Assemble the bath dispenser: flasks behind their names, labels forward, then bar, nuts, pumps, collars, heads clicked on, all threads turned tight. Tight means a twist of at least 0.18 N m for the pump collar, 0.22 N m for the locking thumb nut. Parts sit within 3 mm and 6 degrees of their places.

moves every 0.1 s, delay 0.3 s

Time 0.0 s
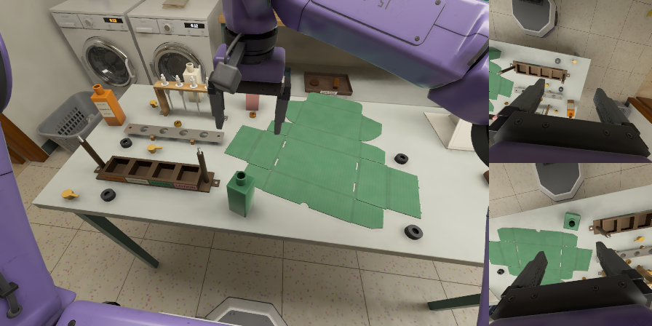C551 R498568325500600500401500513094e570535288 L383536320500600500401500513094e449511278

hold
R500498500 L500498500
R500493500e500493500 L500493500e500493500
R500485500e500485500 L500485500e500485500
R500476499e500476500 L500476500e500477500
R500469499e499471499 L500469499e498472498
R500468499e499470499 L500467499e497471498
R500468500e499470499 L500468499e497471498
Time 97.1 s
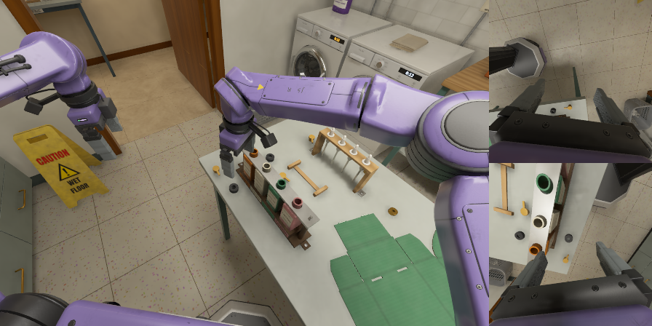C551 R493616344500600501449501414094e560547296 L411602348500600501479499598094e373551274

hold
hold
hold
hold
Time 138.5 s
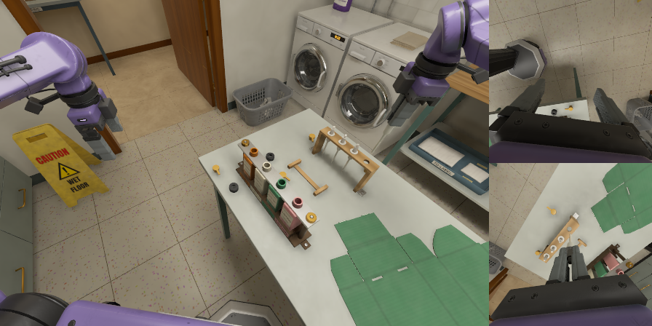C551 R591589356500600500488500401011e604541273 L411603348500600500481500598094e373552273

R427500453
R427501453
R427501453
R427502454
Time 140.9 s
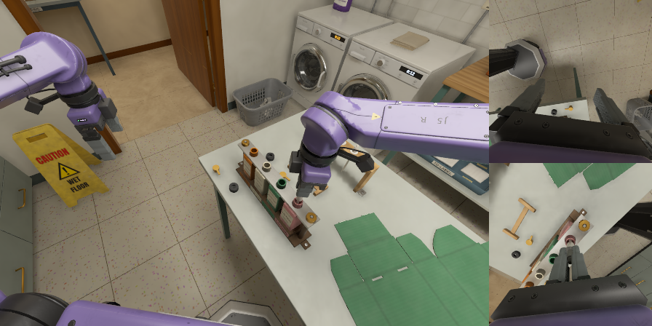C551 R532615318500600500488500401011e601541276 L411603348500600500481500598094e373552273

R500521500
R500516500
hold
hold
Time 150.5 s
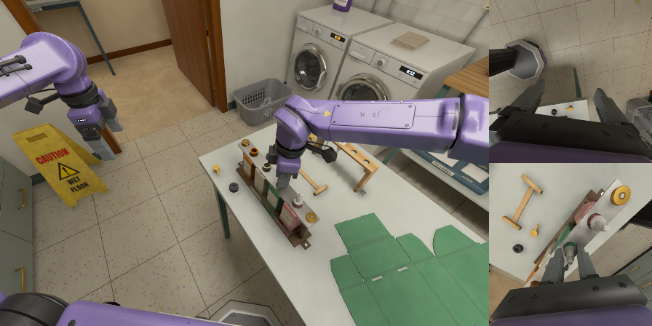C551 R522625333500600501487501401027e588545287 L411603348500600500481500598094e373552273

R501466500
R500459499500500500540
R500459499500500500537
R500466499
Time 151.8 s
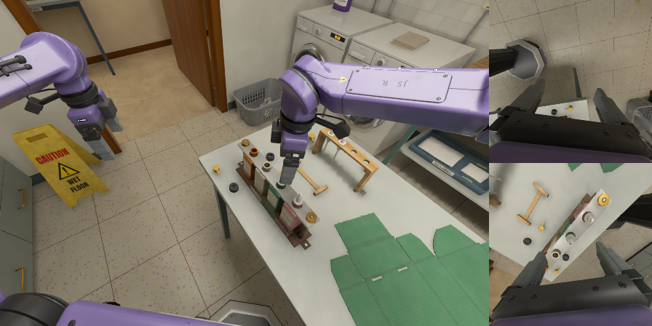C551 R522606333500600501487501401094e588537283 L411603348500600500481500598094e373552273

B552500500
B556500500
B551500500
B540500500
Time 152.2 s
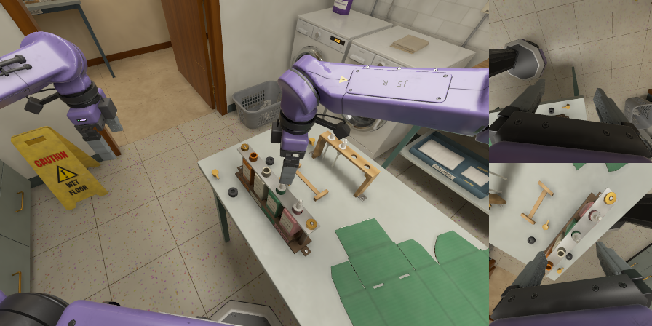C550 R522606334500600502487502401094e589538286 L411602349500600501481499598094e373552276

B523500500
hold
hold
hold
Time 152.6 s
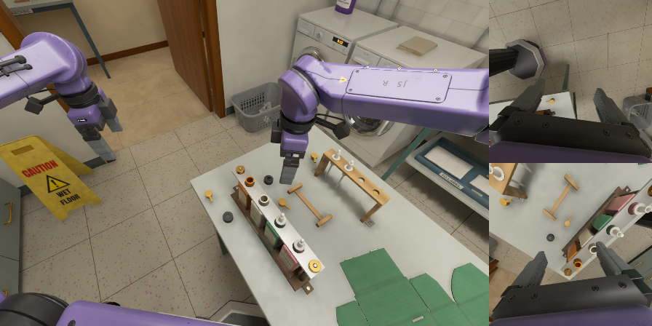C551 R522607332500600500487500401094e588537281 L411603347500600499481501598094e373552271

hold
hold
hold
hold
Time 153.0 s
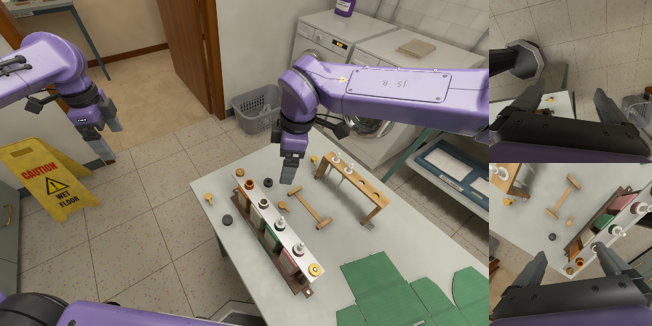C551 R522606333500600501487501401094e588538284 L411603348500600500481500598094e373552274

hold
R512499505
R526500514
R547500526
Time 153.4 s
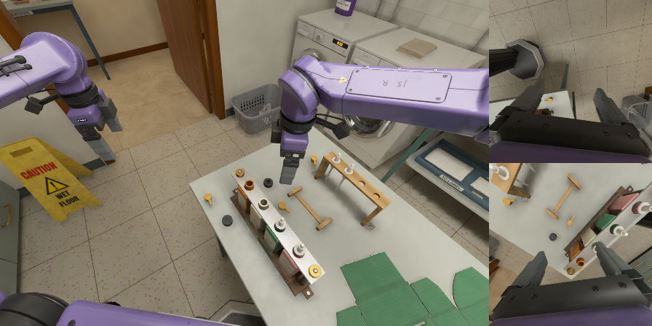C551 R522607333500600501487501401094e588537282 L411603348500600500481500598094e373552272

R563501533
R574501538
R578504539
R576513539
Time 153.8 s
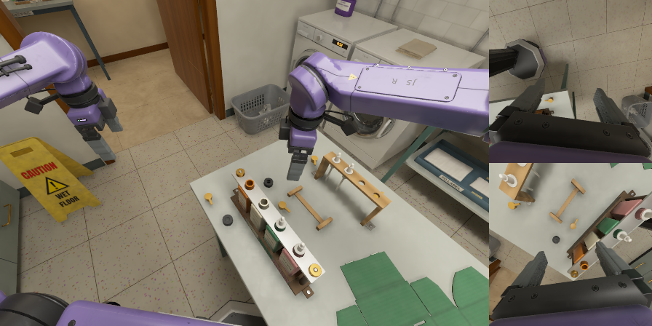C551 R527606336500600501487501401094e592538282 L411603348500600500481500598094e374552273

R570523536
R556529529
R540528521
R523519511500500500500
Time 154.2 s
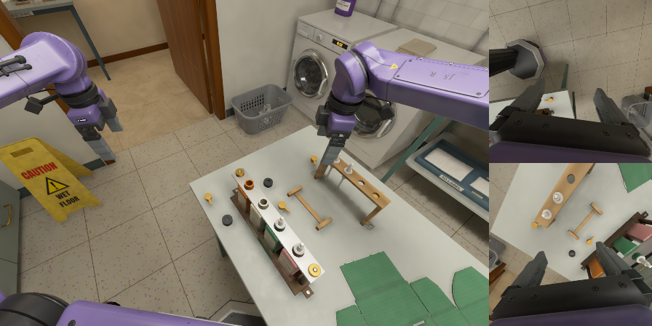C551 R553608349500600501487501401094e598542279 L411603348500600500481500598094e373552273

hold
hold
hold
hold
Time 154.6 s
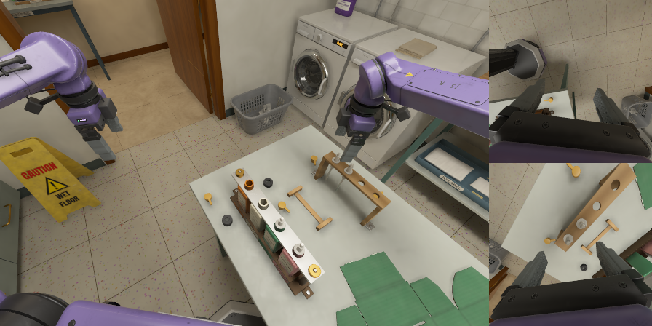C551 R568616357500600500487500401094e600548281 L411603348500600500481500598094e373552273

hold
R499509501500500499460
R499518501500500499460
R499528501500500499460
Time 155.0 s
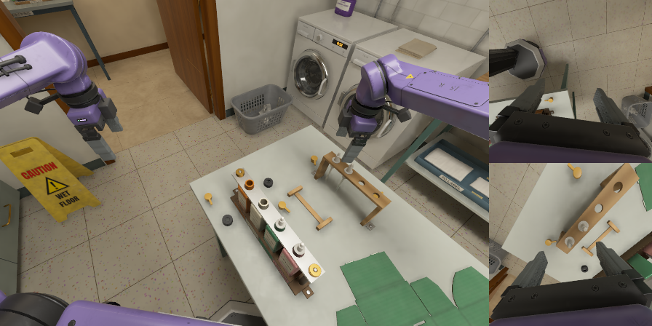C551 R569617358500600500487500401094e601548281 L411603348500600500481500598094e373552273

R499532501500500500477
R500532501
R500527501
R500517500
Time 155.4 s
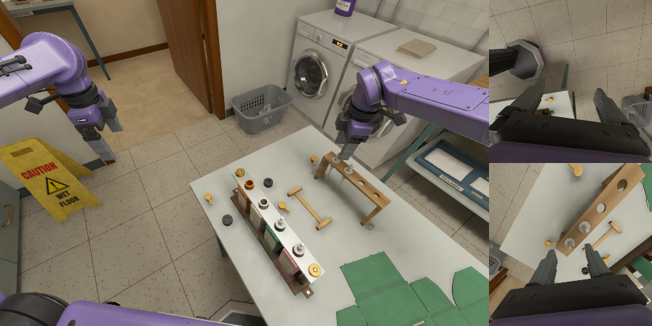C551 R569620358500600500487500401054e600550282 L411603348500600500481500598094e373552273

hold
hold
R500500500500500500468
hold
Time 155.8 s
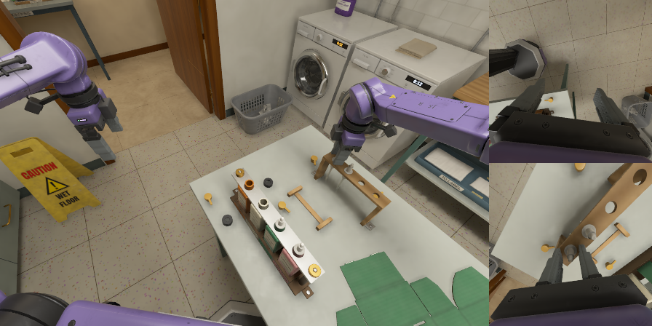C551 R569631358500600500487500401032e600554284 L411603348500600500481500598094e373552273

hold
hold
hold
hold
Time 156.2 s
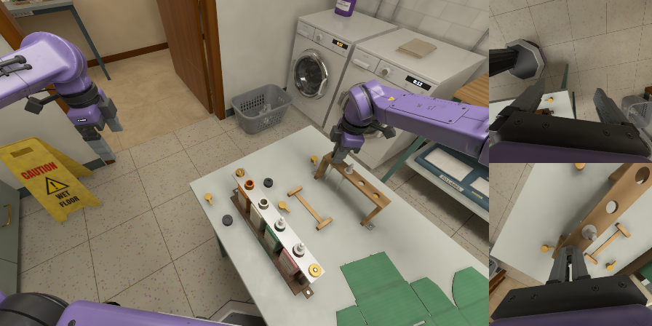C551 R569631358500600500487500401011e601554284 L411603348500600500481500598094e373552273

R500488500
R500474500
R500453500
R500437499
R500425499
R498420499
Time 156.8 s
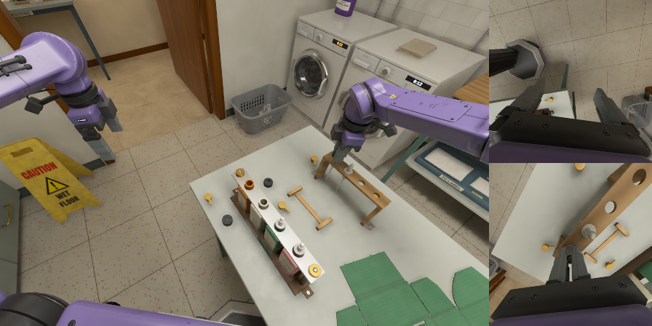C551 R569628358500600500487500401011e600553283 L411603348500600500481500598094e373552273

R491423497
R481431493
R461453485
R442475478
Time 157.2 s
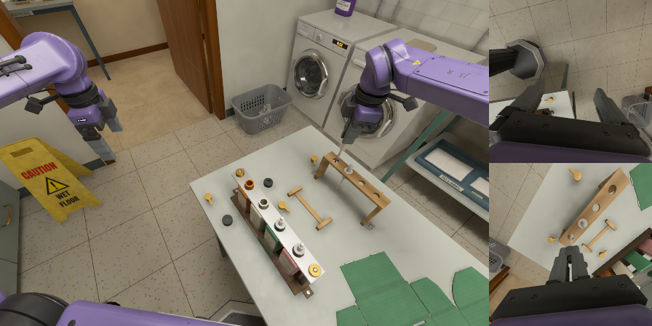C551 R569606358500600500487500401011e599544280 L411603348500600500481500598094e373552273

R429492473
R423499471
R422501471
R423501471
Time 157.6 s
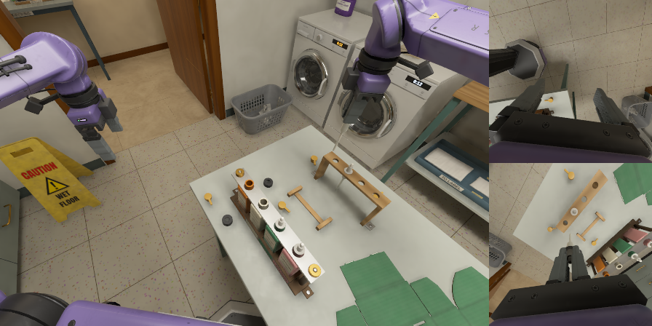C551 R559588354500600500487500401011e593535278 L411603348500600500481500598094e373552273

R423500470
R423500470
R425501471
R430503473
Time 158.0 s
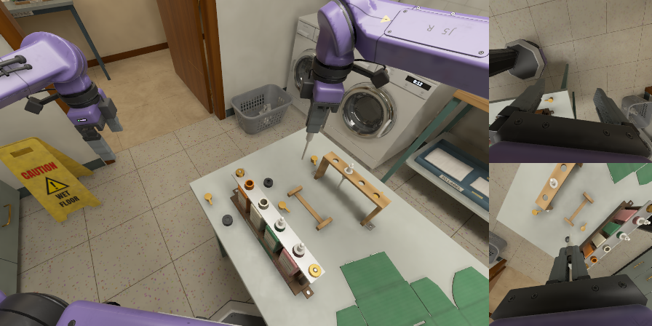C551 R537588346501600500487500401011e586533280 L411603348500600500481500598094e373552273

R447510480
R466516487
R484515494
hold
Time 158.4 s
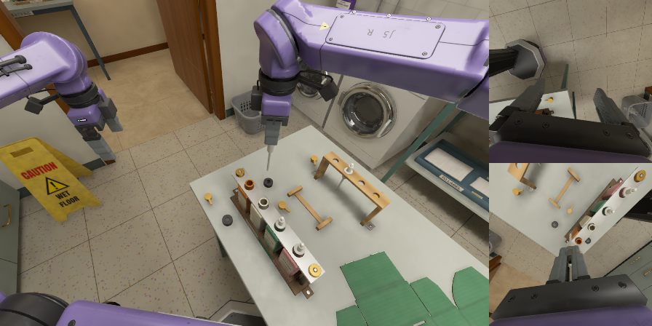C551 R509588336501600500487500401011e574531284 L411603348500600500481500598094e373552273

hold
hold
hold
R499512500
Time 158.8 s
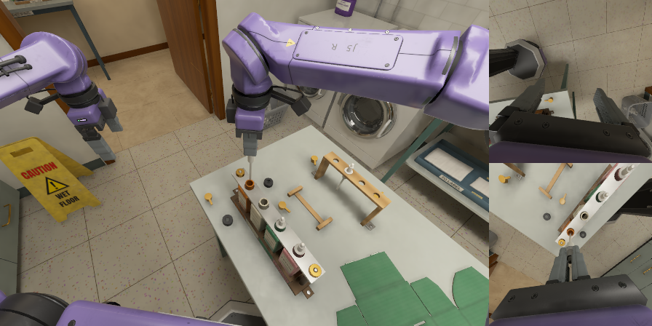C551 R500592332501600500487500401011e570532286 L411603348500600500481500598094e373552273

R499525500
R500540500e502513509
R500546501e502516510
R500548500e502517510
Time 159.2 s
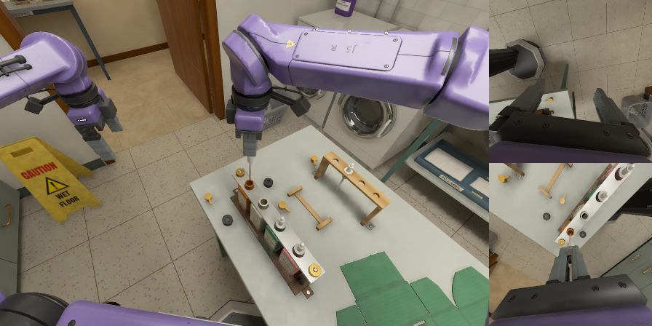C551 R500593332500600500487500401011e570533286 L411603348500600500481500598094e373552273

R500545500
R500536499
R500527500
R500520499
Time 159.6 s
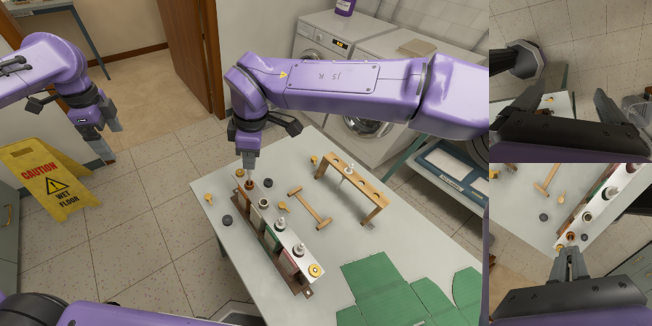C551 R500605332501600500487500401011e570538290 L411603348500600500481500598094e373552273

R500518500
R500520500
R500521500
R501516500
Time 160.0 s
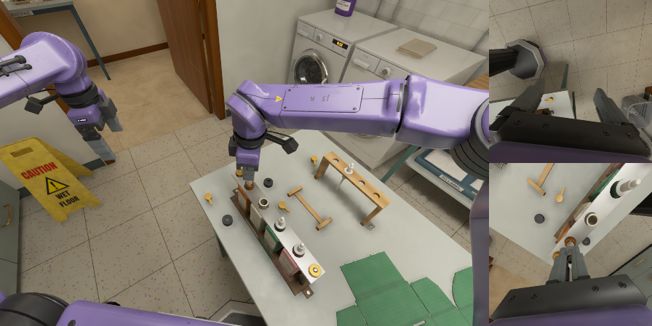C551 R500617332500600500487500401011e570542292 L411603348500600500481500598094e373552273

hold
hold
hold
R500500500500500500516
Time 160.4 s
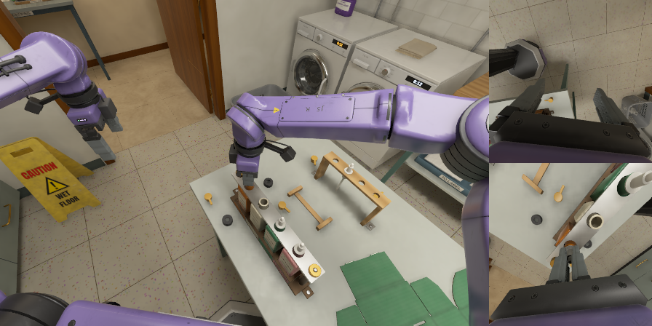C551 R500624332500600500487500401011e570545294 L411603348500600500481500598094e373552273

hold
R500500500
hold
R500498499
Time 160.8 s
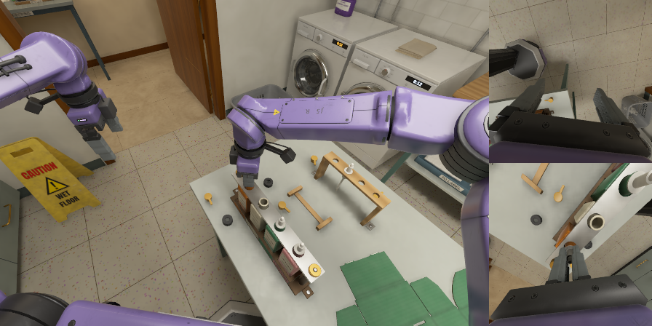C551 R500624332500600500487500401026e570545294 L411603348500600500481500598094e373552273

R500488500
R502478500500500500510
R512471503
R526472505500500500530
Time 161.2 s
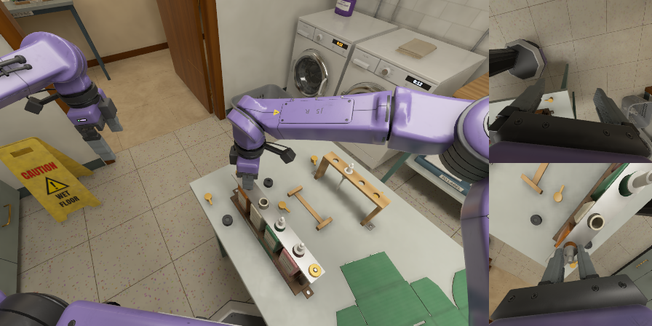C551 R500624332500600500487500401027e570545294 L411603348500600500481500598094e373552273

R547479509
R565489512500500500521
R577496515
R580500516500500500514
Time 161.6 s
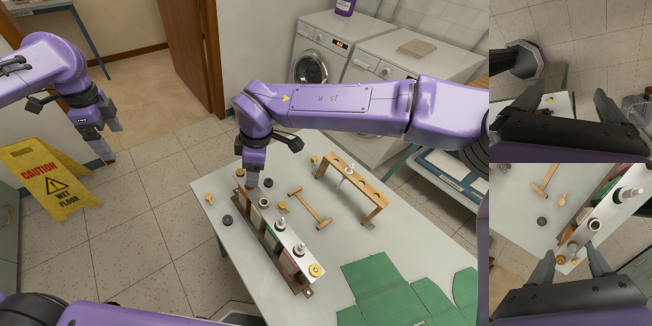C551 R504616333500600500487500401059e573542291 L411603348500600500481500598094e374552273

R581500516
R581501516
R581501516
R581503516
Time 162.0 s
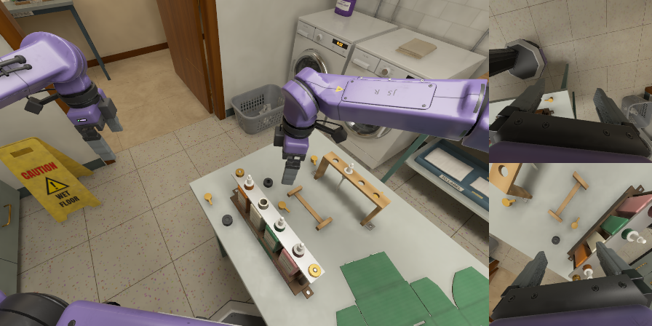C551 R528614338500600500487500401094e588541285 L411603348500600500481500598094e373552273

R579505516
R574508515
R561508512
R546508509
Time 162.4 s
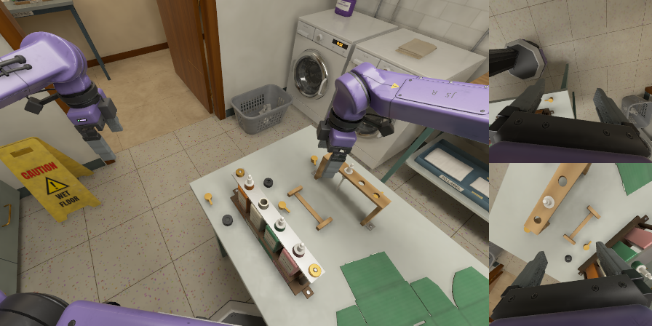C551 R551614343500600500488500401094e602543277 L411603348500600500481500598094e373552273

R526505505
R512503502
hold
hold
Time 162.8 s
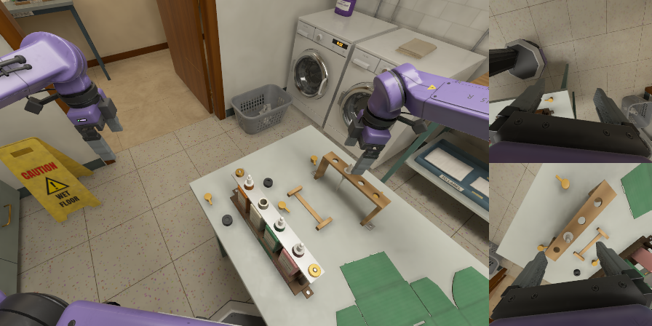C551 R574617347500600500488500401094e608546272 L411603348500600500481500598094e373552273

hold
R500508500499500500460
R500517500499500500460
R499527500499500500460
R499531500500500499474
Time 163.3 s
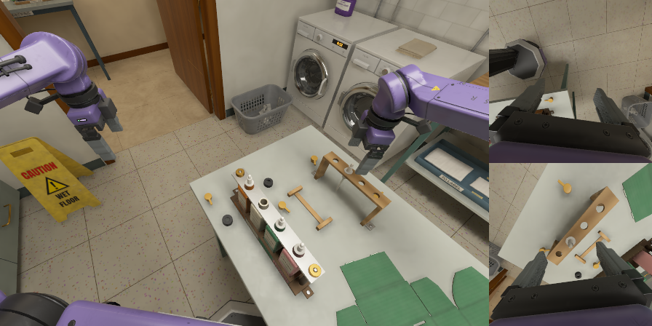C551 R576617348500600500487500401094e609547272 L411603348500600500481500598094e373552273

R499530500
R500526500
R500517500
hold
